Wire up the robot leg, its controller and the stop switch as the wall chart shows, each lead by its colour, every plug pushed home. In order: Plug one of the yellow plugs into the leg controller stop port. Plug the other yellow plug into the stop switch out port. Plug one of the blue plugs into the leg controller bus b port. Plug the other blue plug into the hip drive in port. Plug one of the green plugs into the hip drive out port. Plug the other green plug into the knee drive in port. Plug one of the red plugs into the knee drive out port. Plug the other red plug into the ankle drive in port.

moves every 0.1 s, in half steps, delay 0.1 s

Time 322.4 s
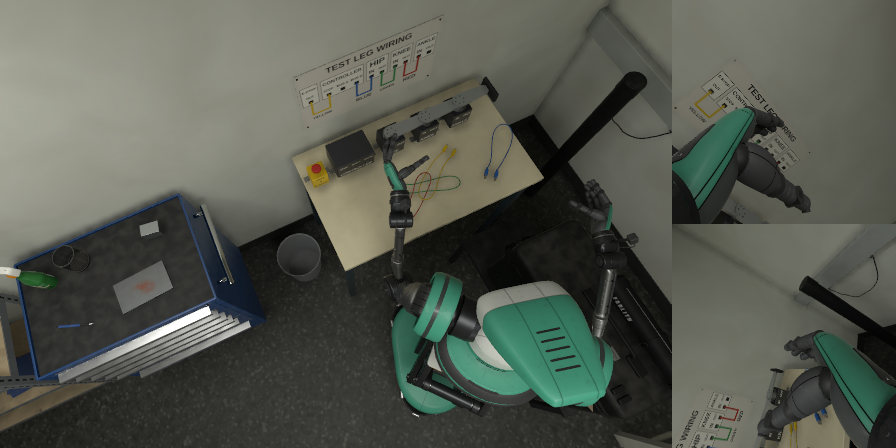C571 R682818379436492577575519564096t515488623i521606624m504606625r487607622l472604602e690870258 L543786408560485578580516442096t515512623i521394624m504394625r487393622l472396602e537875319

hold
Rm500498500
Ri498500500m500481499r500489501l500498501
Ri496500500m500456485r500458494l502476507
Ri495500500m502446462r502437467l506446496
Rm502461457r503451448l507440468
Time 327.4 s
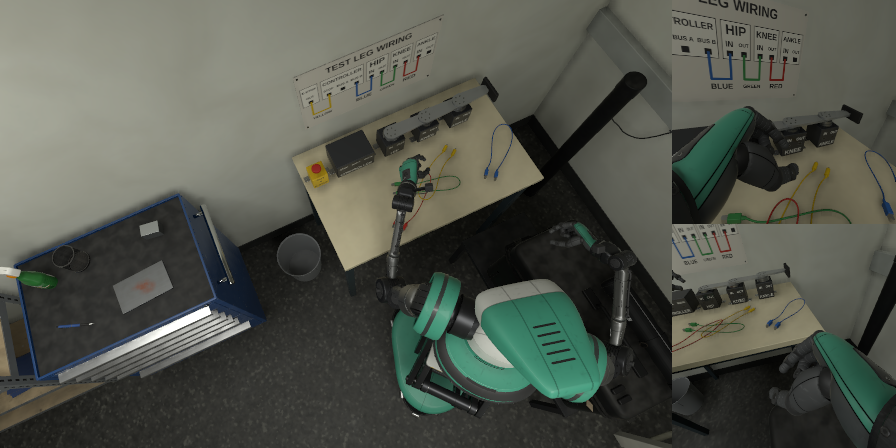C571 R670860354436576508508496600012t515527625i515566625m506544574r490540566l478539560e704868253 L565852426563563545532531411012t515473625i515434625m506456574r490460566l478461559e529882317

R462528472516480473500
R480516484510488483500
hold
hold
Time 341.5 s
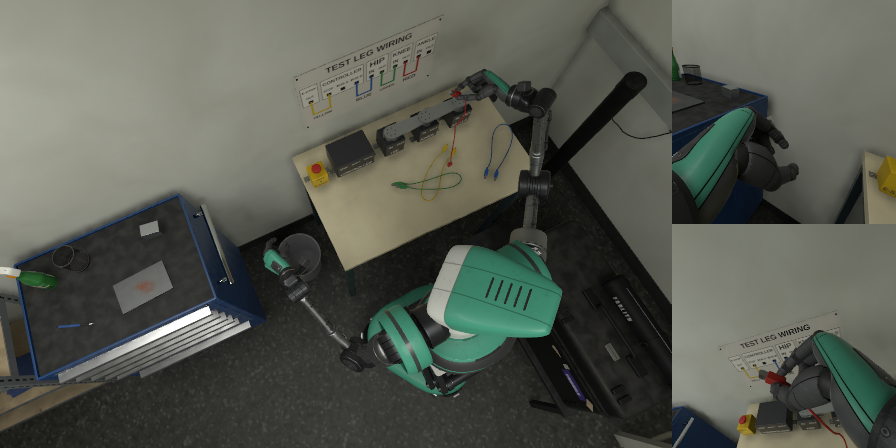C571 R579761437413549496488488599002t517534624i516557625m506545563r490543556l478542551e645820388 L432852356503563577590531471012t515472625i515434625m506456574r490460566l478461559e496883261

hold
hold
hold
hold
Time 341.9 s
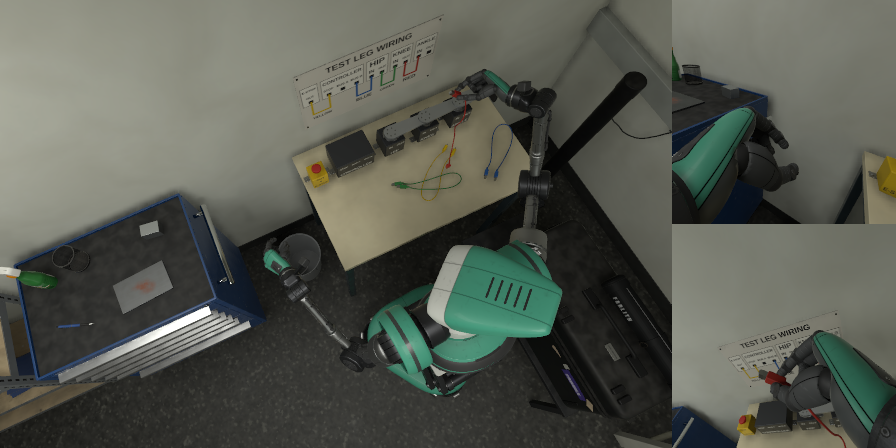C571 R579761437413549496488488599002t517534624i516557625m506545563r490543556l478542551e645820388 L432852356503563577590531471012t515472625i515434625m506456574r490460566l478461559e496883261

hold
hold
hold
hold
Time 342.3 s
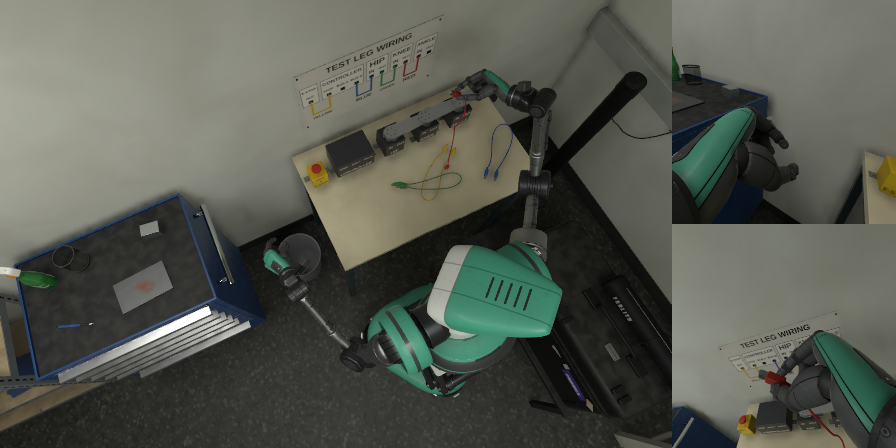C571 R579761437413549496488488599002t517534624i516557625m506545563r490543556l478542551e645820388 L432852356503563577590531471012t515472625i515434625m506456574r490460566l478461559e496883261

hold
hold
hold
hold
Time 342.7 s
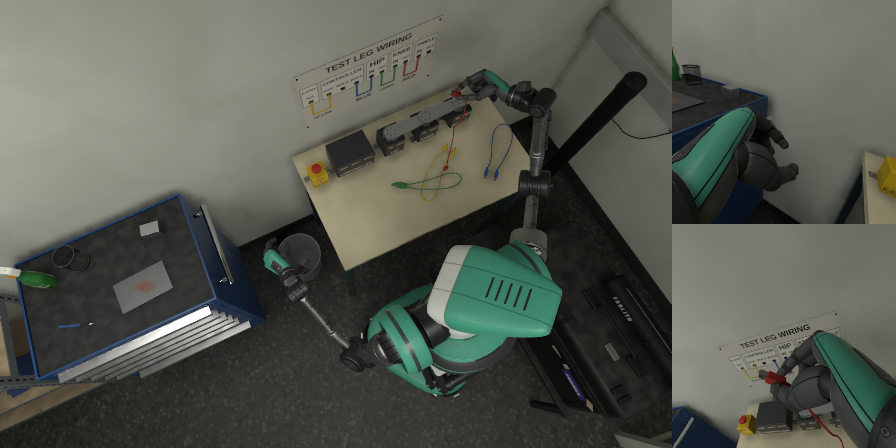C571 R579761437413549496488488599002t517534624i516557625m506545563r490543556l478542551e645820388 L432852356503563577590531471012t515472625i515434625m506456574r490460566l478461559e496883261

hold
hold
hold
hold
